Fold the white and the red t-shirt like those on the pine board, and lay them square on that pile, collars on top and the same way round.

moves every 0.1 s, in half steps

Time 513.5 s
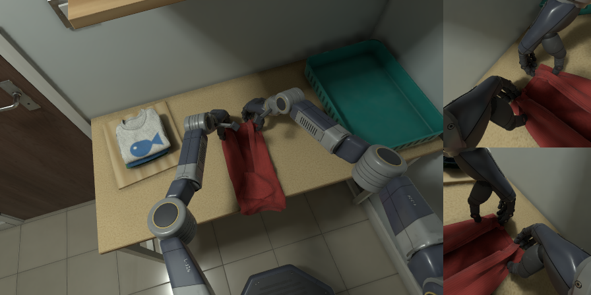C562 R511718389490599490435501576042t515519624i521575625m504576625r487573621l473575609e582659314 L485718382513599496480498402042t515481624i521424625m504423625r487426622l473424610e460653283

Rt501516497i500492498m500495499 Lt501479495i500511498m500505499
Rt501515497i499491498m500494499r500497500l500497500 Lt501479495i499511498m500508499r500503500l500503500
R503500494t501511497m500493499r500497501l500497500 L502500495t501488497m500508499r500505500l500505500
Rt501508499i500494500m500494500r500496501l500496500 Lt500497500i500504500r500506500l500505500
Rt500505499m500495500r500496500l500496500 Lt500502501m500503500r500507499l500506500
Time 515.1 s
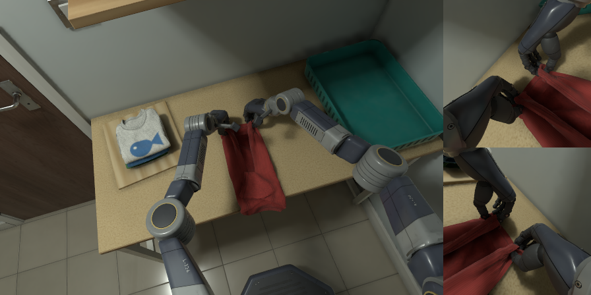C562 R511718389490599490435501576004t516541621i521558624m504562624r487559622l472561609e583659314 L485718382513599495480498402003t517458621i521441624m504438624r487440621l473439610e459653283

L500498496t501487495i500509497m500505499l500502500
Rt502513495i500490497 Lt500490496i500508497r500502500
R502500495t502514494i500489496m501495498r500497499l500498500 L502498495t500497499i499505499m500501500
Rt502515494 Lt499500500i499504499l500502500
Ri499488496m500494499 Lr500501500
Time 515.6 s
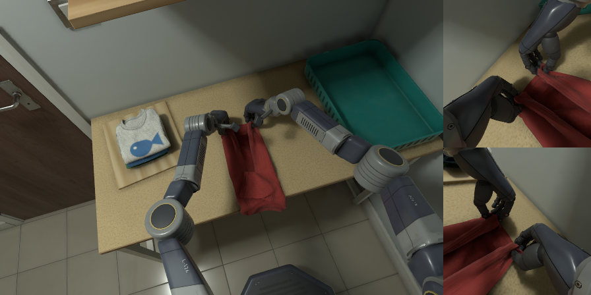C562 R512718389490599490435502576002t516542621i521559624m505560624r487556621l472558609e583659314 L485718382513599495480498402001t516457621i521441624m504441624r487443621l473441610e459653283

Lm500501500
Rm500494498l500499500 L500500496t500498500
Rt502516493i500487496m501494498r501498500
Rm501494498l500498500
Lt500495498i500505499m500502500r500501500
Rt501517493i499487495m500493498r500499500 Lt501492497i500507498
Lt501490496i500508497m500503499
Ri499486495 Lt501487495i500510497m500504499l500501500
Rt501518492m500493497r500499500l500499500 Lt501485493i499511496m501505498r500501500
Lt501484493i499512496
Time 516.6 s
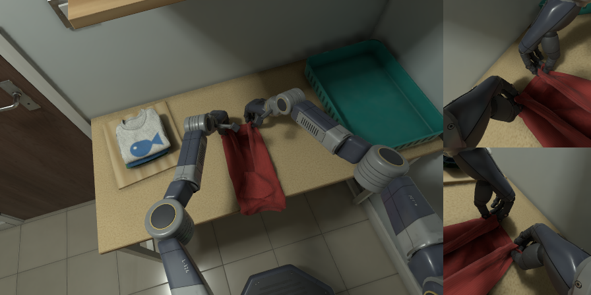C562 R511718389490599490435501576001t517542622i522559625m504558625r488553621l472555609e583659314 L485718382513599496480498402000t516456622i521441625m504443624r487445621l473443610e459653283

R502500495 Ll500501500
R502496495 L502496495m500504499
R502492495 L502492495t502484493i500513496m500505499r500501500e501492502
R502486495 L502486495l500501500e499488503
R503482494t500512495i498489496m500495498 L503480494t501490496i500510497m500503499r500502500
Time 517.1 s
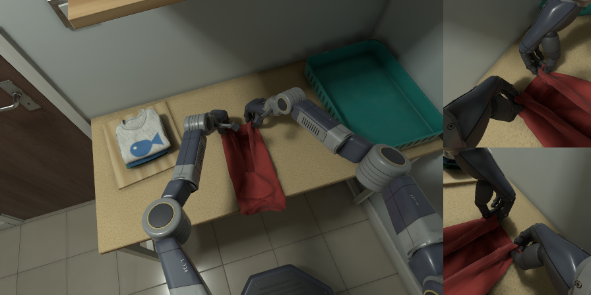C562 R512716388491599489435502576001t517542622i522559626m504557625r488553621l472555609e584659314 L485716381513599495480498402000t517456622i521442625m504444624r487446621l473444610e457651283

R502478492t499505499i498492498m500497499 L502478492t500496499i499507498m500501500l500502500
R501474493e506484506 L501476493t500495499
R501476493r500499500 L501476493
R503480494t500507497m501497499l500499500 L502480492t500494498m500502499r500501500
R502486495i500492497 L502486495i500507498
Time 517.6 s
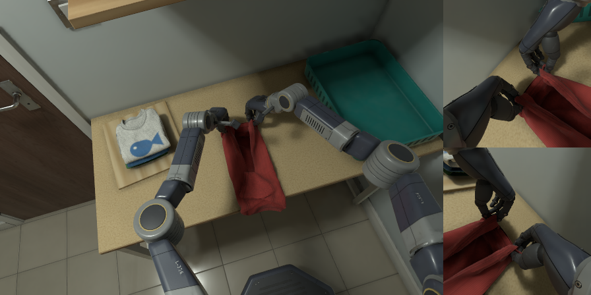C562 R512711387491599490435502576002t516540623i521558626m504557625r488552621l472554609e588656315 L485711380513599496480498402000t516457623i521442625m504444625r487448621l473446610e454648282

R500488496r500499500 L502490495t500494498
Rm500497499
Rt500508498 L501496497l500501500
hold
hold
hold
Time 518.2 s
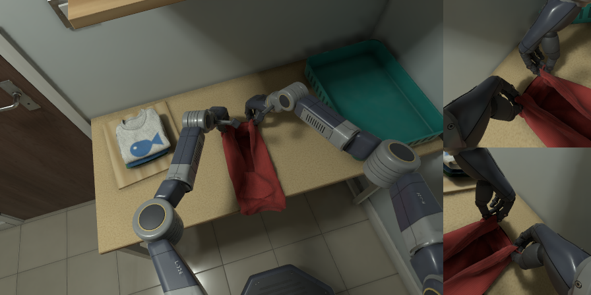C562 R512710387491599490435502576002t516540623i521557625m504556625r488551621l472554609e588656316 L485710380513599495480498402000t516458623i521442626m504444625r487448621l473447610e454648281

hold
L502498495
hold
hold
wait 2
R502492492 L501492493502500499500
